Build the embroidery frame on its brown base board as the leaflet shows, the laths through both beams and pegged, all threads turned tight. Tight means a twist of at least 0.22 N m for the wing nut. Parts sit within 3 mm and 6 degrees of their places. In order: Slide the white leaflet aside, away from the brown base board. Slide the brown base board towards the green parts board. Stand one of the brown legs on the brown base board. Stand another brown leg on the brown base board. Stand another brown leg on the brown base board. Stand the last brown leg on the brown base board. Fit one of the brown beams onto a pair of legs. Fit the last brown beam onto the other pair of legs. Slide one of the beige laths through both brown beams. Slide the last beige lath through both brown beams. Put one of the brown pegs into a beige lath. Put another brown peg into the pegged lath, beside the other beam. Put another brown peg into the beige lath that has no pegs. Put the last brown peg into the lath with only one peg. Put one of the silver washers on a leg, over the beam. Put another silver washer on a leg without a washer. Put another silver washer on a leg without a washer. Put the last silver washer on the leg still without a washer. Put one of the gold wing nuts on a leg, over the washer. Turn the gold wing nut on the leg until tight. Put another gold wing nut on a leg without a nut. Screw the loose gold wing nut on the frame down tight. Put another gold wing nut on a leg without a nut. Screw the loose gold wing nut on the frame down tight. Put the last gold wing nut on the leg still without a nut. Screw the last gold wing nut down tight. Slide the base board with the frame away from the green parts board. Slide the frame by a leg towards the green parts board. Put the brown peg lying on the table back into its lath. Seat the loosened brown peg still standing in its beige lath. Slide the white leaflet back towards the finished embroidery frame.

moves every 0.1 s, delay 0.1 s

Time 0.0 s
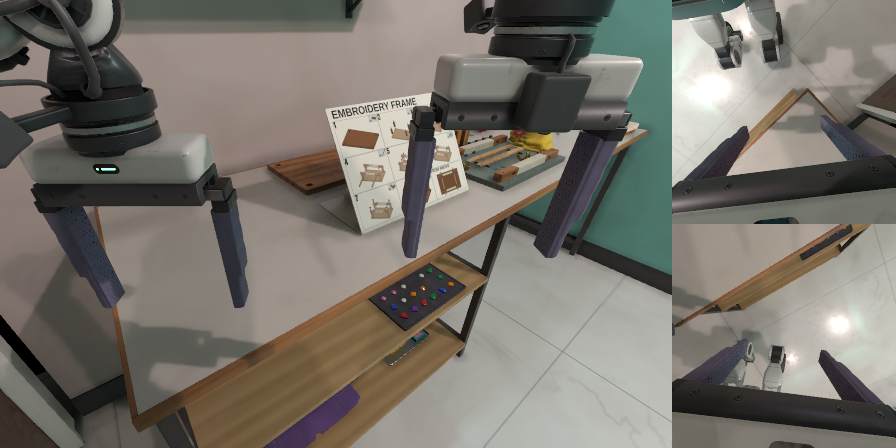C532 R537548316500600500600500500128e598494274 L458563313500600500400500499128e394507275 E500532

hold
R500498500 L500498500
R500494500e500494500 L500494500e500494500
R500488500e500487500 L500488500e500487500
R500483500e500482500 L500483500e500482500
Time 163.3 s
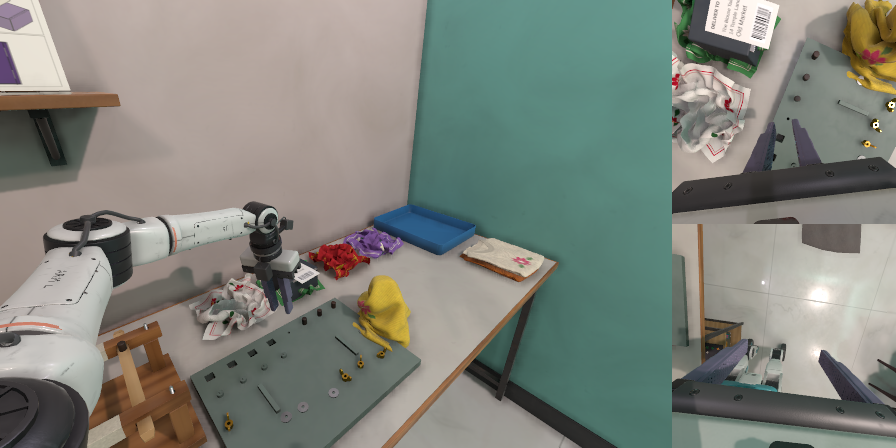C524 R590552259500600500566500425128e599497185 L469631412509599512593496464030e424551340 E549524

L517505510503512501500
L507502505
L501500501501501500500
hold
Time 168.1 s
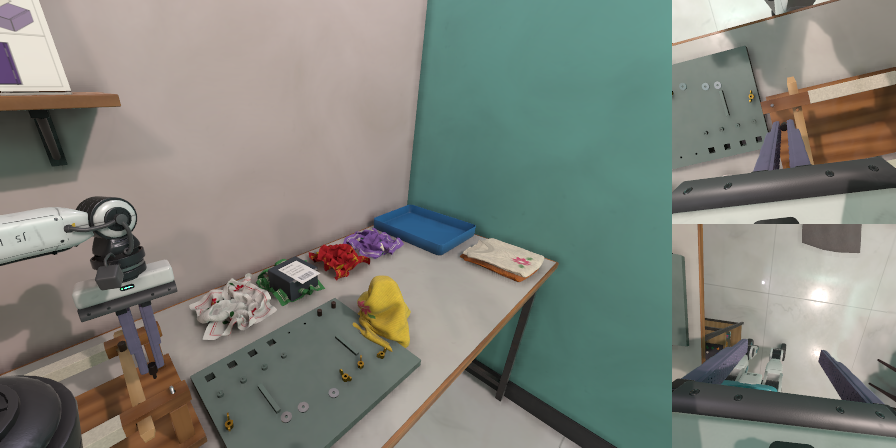C524 R590552259500600500566500425128e599498186 L419611346508599485414500449012e382536287 E549524

L494498493499506500500
hold
hold
hold
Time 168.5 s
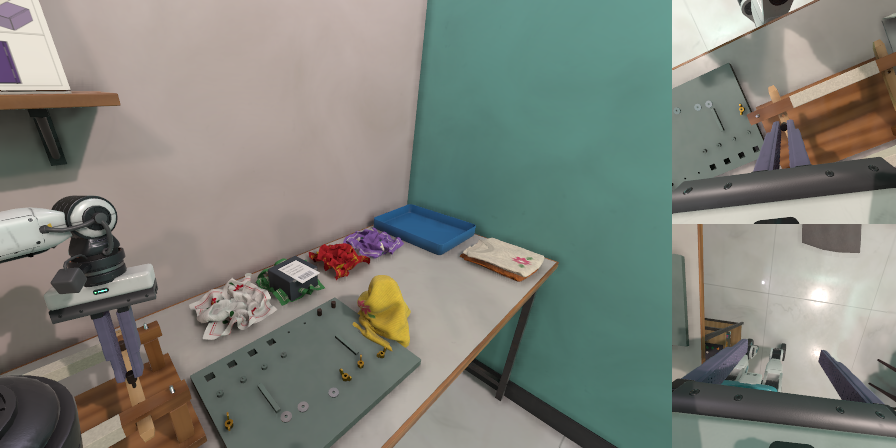C524 R590552259500600500566500425128e599497185 L416609343508598483410500456012e382536286 E549524

L500501500
L501503498
L502504496
L502503496
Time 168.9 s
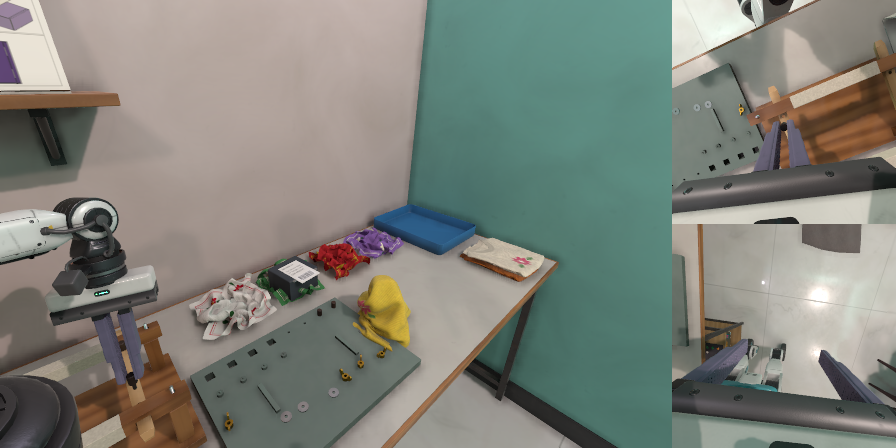C524 R590552259500600500566500425128e599497185 L417610343508598483410500456012e382536286 E549524

L502503496
L502504497
L502504497
L502504497500499499500
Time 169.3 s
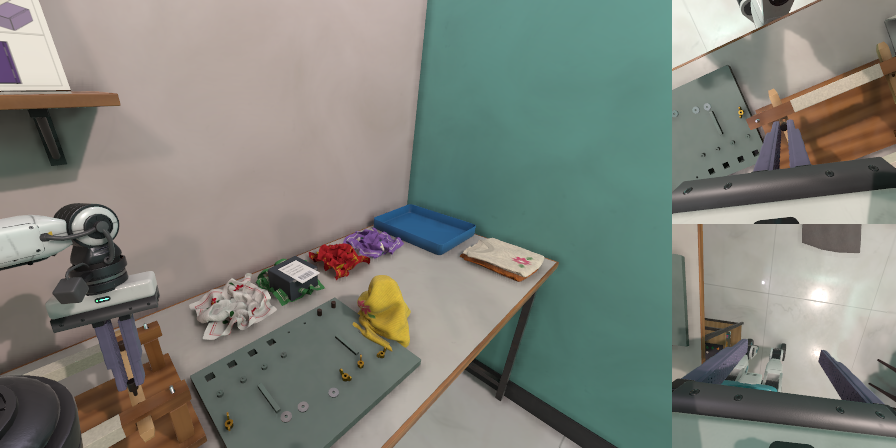C524 R590552259500600500566500425128e599497185 L418612341508598483410500456012e382536285 E549524

L501504497
L501504498
L501505499
L500505500
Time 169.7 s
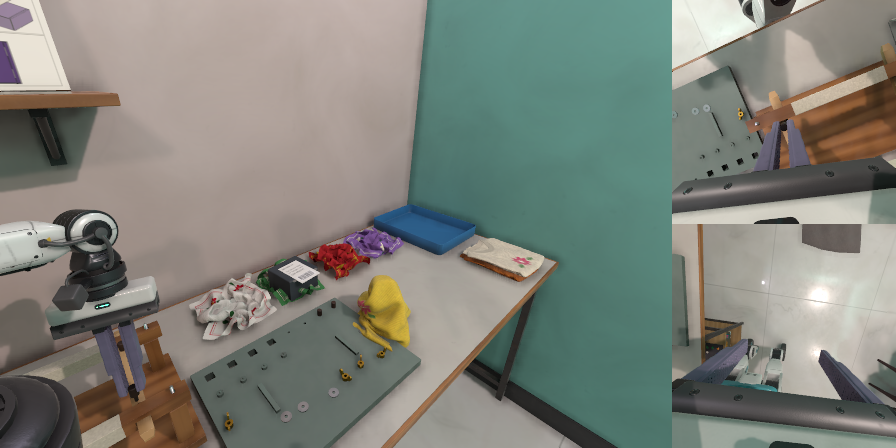C524 R590552259500600500566500425128e599497185 L418614340509598483411500455012e382536284 E549524

L500505500
L499504500
L499504501
L499504501
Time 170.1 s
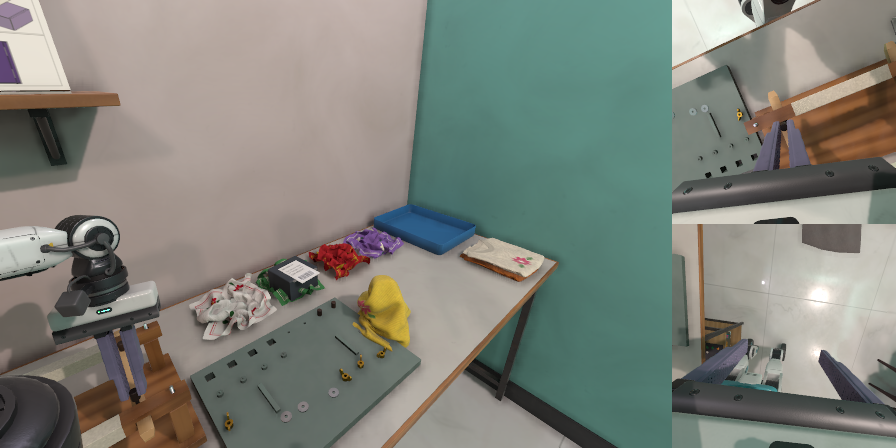C524 R590552259500600500566500425128e599497185 L418616340509598483411500455012e382536284 E549524

L500505500
L500505500
L500505500
L500505500
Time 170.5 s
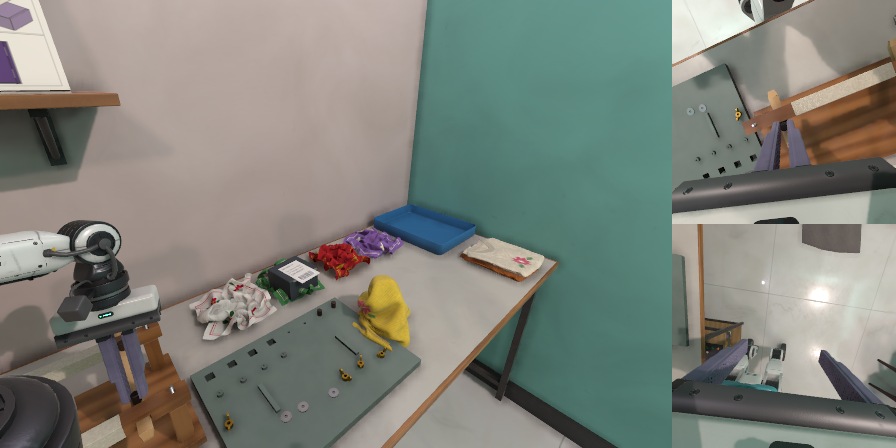C524 R590552259500600500566500425128e599497185 L418618340509598483411500455012e382537284 E549524

L500504500
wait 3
L500500500500500500512
hold
hold
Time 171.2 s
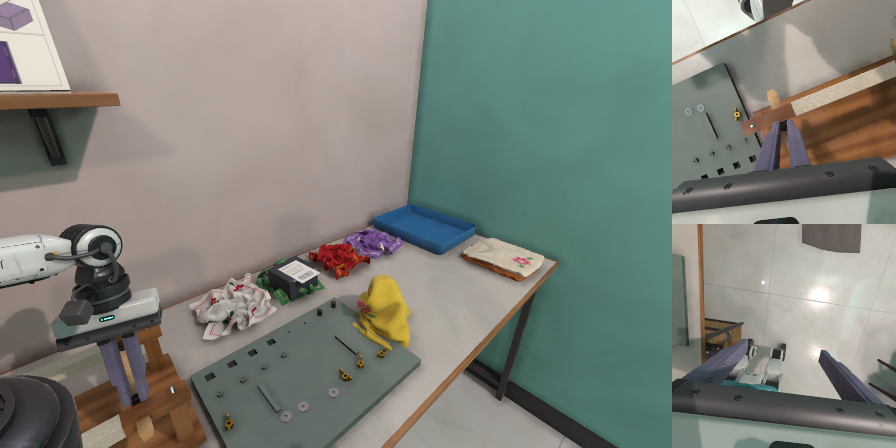C524 R590552259500600500566500425128e599497185 L418619340509598483411500455012e382537285 E549524

hold
hold
hold
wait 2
L501495500
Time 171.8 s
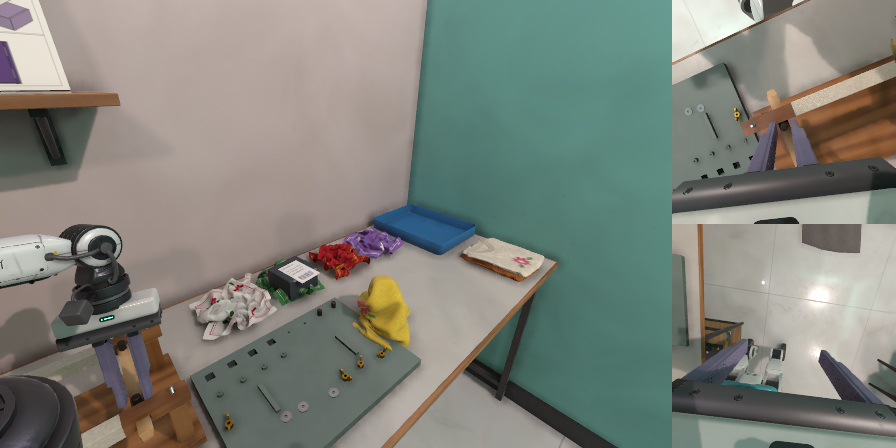C524 R590552259500600500566500425128e599497185 L418619340509598483411500455024e382537285 E549524

L500489500500500500506
L500483500e499500496
L500479500
L500482500
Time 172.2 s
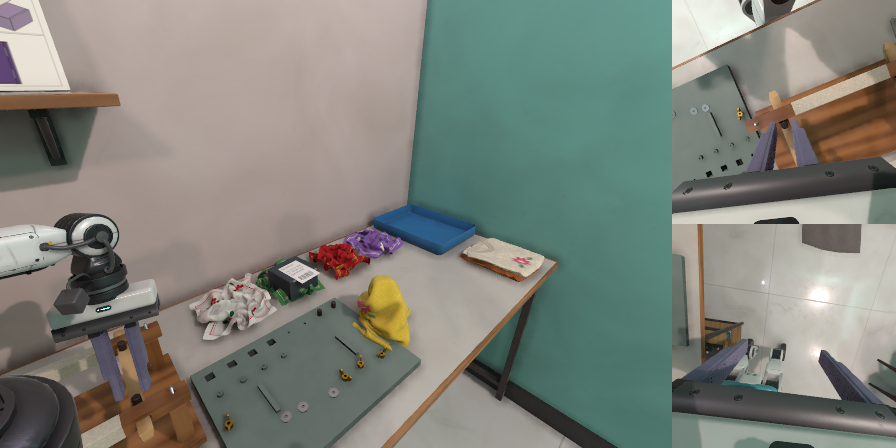C524 R590552259500600500566500425128e599497185 L418613341509598484411501455030e382536284 E549524

L500488499
L500494500
hold
hold
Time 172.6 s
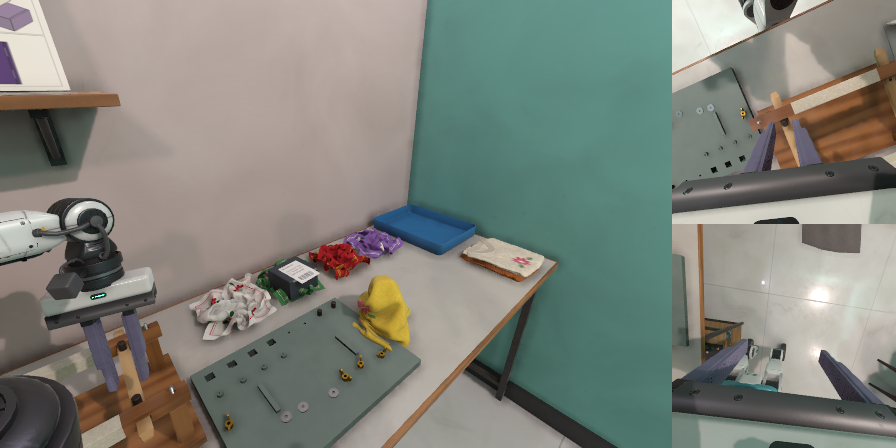C524 R590552259500600500566500425128e599497185 L418609340509598484411500455030e382536283 E549524

L500500500
B501500500
B508500500
B520500500
B534500500
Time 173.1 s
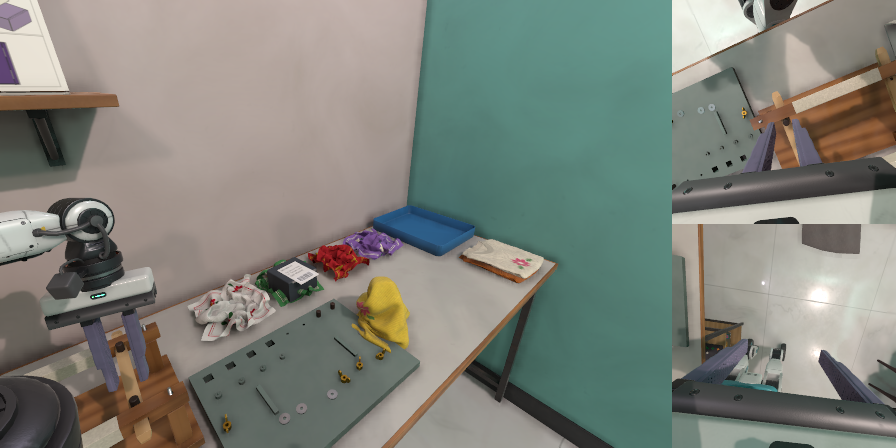C523 R590552259501600500566500425128e600498186 L418609341509598484411501455030e382536284 E549524

L502500502500500501500 B546500500
B555500500
B558500501
B558500501
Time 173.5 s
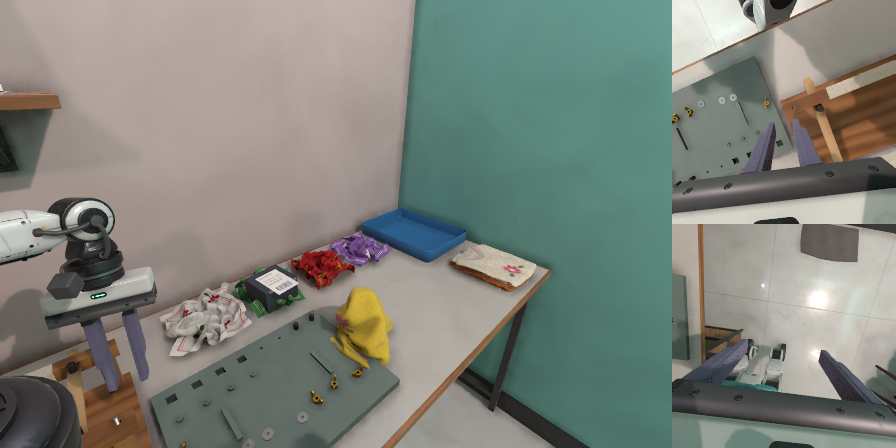C524 R590552259500600500566500425128e599497185 L418609340508598484411500455030e381535283 E549524

B554500500
B546500500
B534500500
B521500500
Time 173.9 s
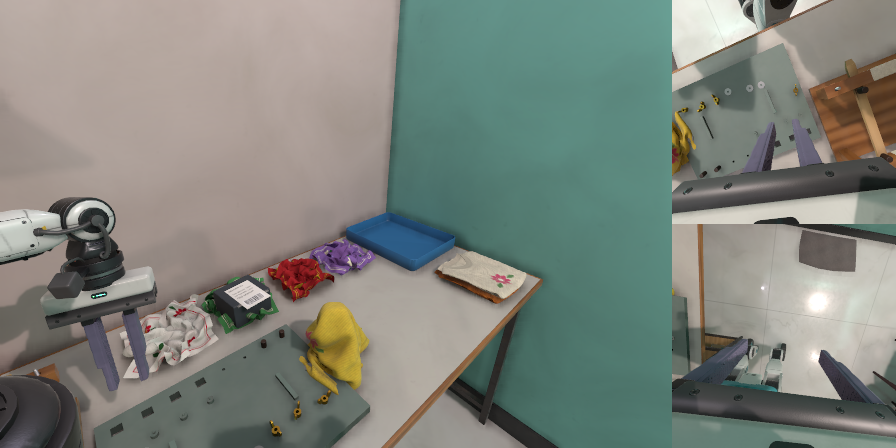C524 R590552259500600500566500425128e597497184 L418609340508598483411500455030e380535282 E549524

hold
hold
hold
hold
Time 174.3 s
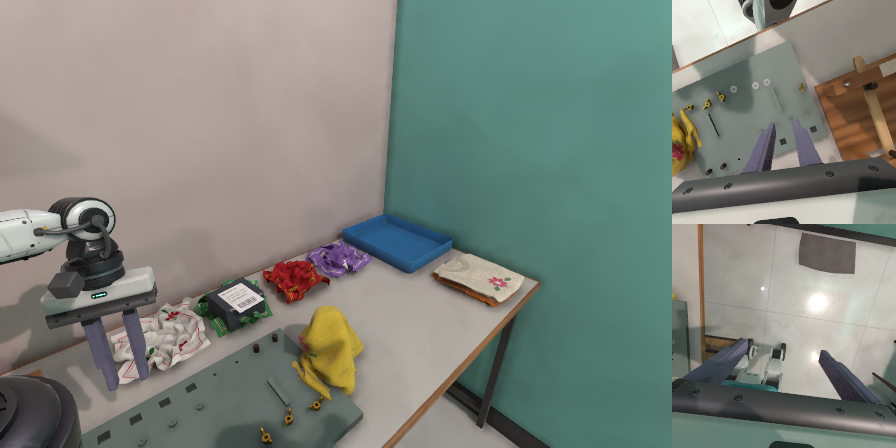C524 R590552259500600500566500425128e599497186 L418609341508598484411500455030e382535284 E549524

hold
hold
hold
L505496508501500500500
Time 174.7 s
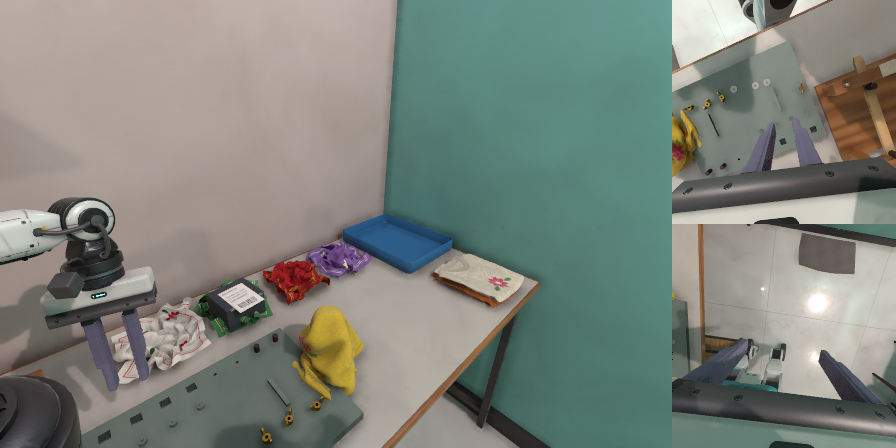C524 R590552259500600500566500425128e599497185 L418609340508598484411500455030e382535283 E549524

L511495518502500501500
L519503529502500502500
L525513539503500502500
L527519543504500502500e515509544
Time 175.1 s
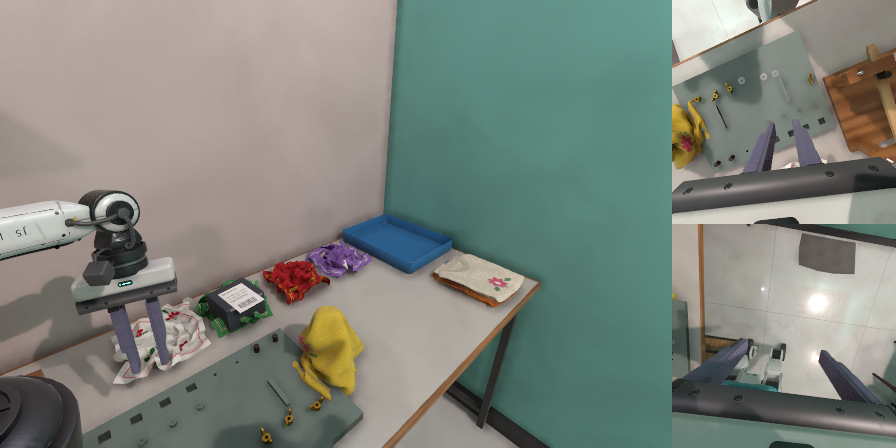C524 R590552259500600500566500425128e599497186 L424609350506599486411500455030e383535291 E549524

L527521542504500502500e517510541
L527522542505500501500e520510540
L526523542505500502500
L526524542505500502500
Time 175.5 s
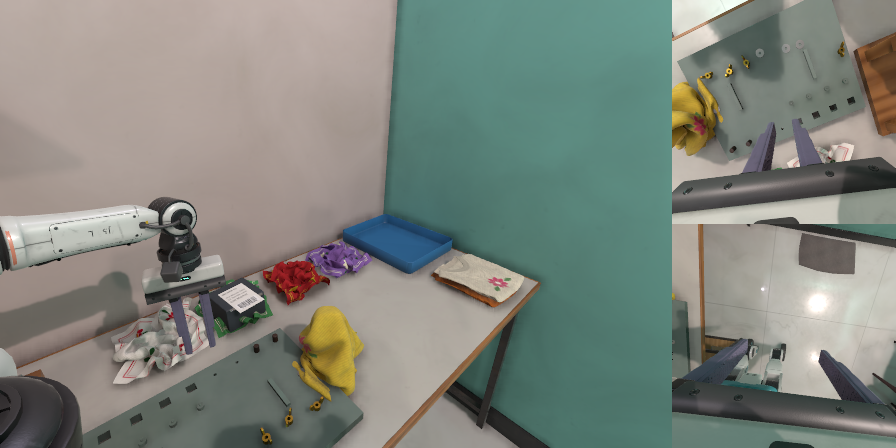C524 R590552259500600500566500425128e599497185 L438620371503600492411500455030e394540315 E549524

L526524542504500502500
L526523541504500502500
L524522539505500501500
L518517530504500501500
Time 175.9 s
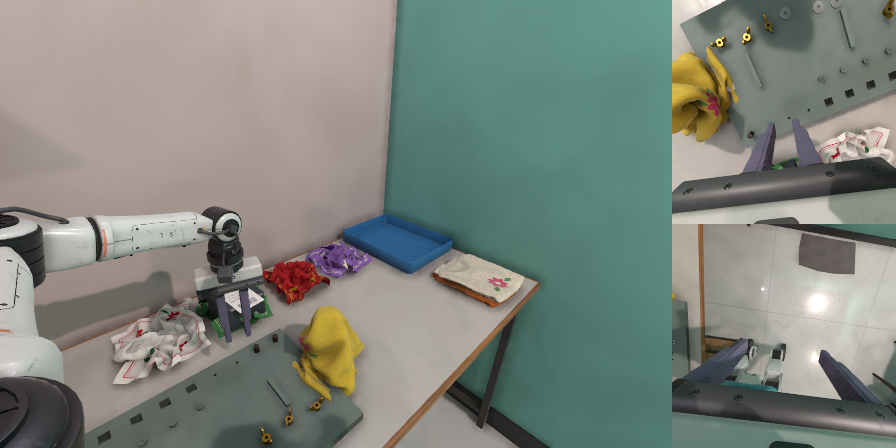C524 R590552259500600500566500425128e599498185 L449631389501600497411500455030e408545330 E549524

L511510520503500501500
L505504510
L501501503
hold
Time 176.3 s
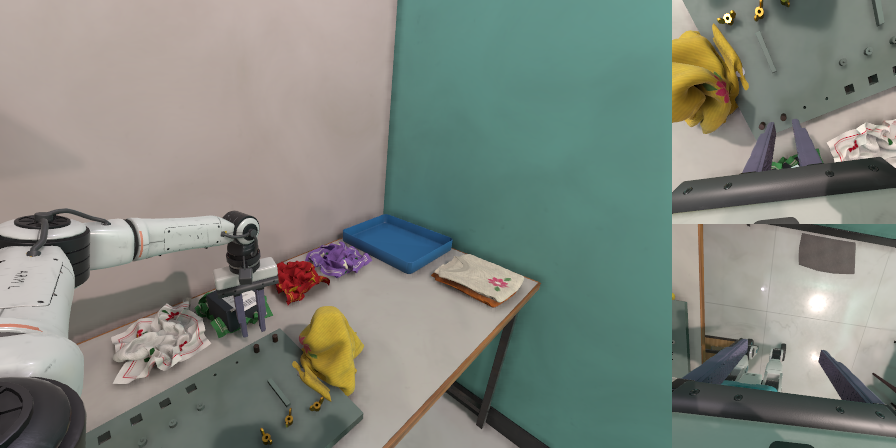C524 R590552259500600500566500425128e599498185 L452634395500600499411500455030e413547334 E549524

L500500500
L500501500
L500507500
L500513499
L501518499
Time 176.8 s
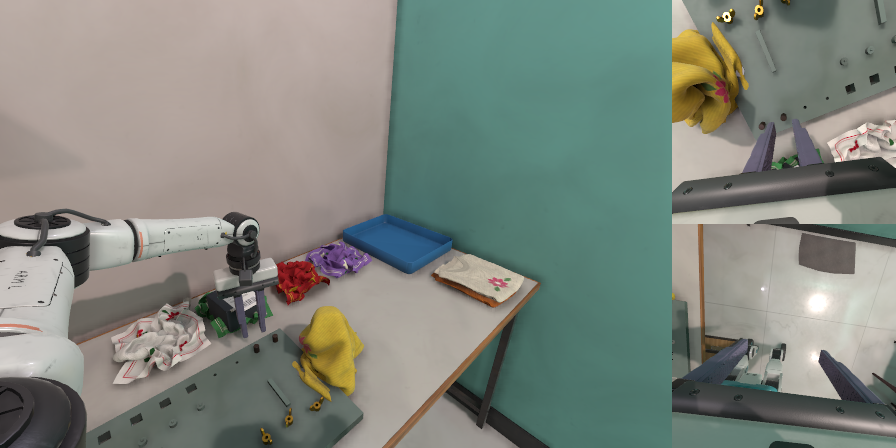C524 R590552259500600500566500425128e599498185 L452635395500600500411500455030e413547334 E549524

L501520499
L500519500
L500515500
L500510500
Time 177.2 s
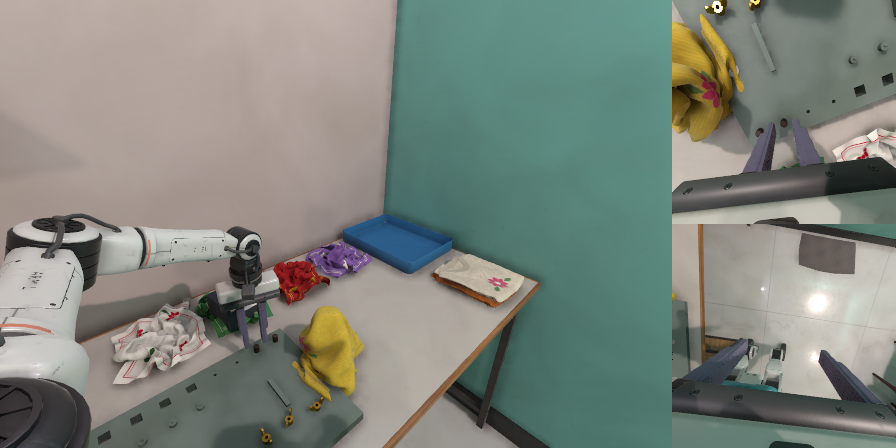C524 R590552259500600500566500425128e599498185 L452643394500600500411500455030e415549335 E549524

L500505500
L500502500
hold
hold
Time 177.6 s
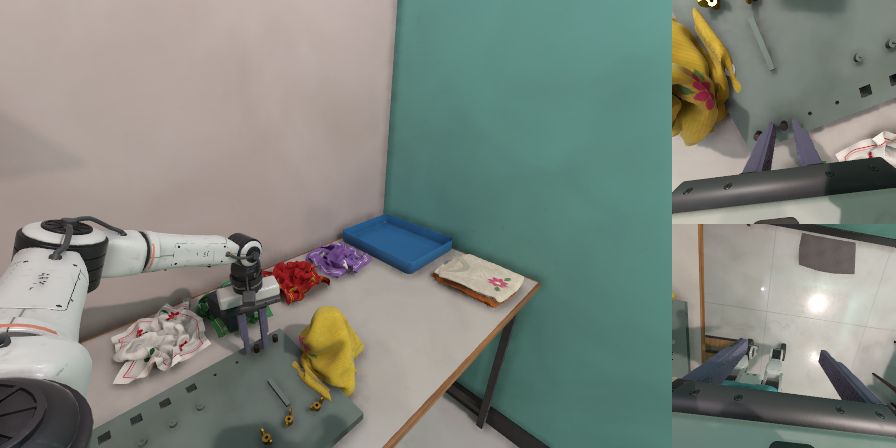C524 R590552259500600500566500425128e599498185 L452646394500600500411500455030e416549336 E549524

hold
L500500500500500500470
hold
hold
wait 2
